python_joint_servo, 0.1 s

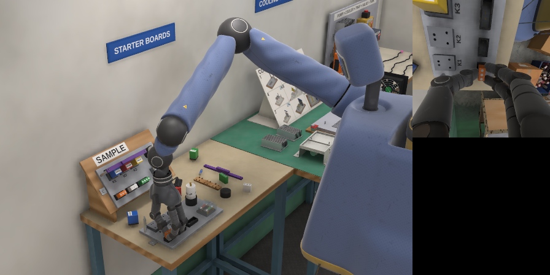R joints 120 -12 -112 99 -54 28 27, 547 323 44, -9 2 -100, -99 5 9, 7, tips 0 -15 175, 15 15 177, -15 14 178. Torso joints 581. Camera -343 1392 1069, 51 -74 -45, -83 -56 -1
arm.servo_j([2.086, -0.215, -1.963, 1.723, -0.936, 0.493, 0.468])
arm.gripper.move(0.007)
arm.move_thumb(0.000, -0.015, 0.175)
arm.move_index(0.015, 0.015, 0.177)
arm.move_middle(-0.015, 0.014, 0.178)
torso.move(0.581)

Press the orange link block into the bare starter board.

arm.servo_j([2.074, -0.220, -1.971, 1.720, -0.933, 0.482, 0.467])
arm.gripper.move(0.000)
arm.move_thumb(0.000, 0.018, 0.156)
arm.move_index(0.015, -0.012, 0.164)
arm.move_middle(-0.015, -0.014, 0.164)
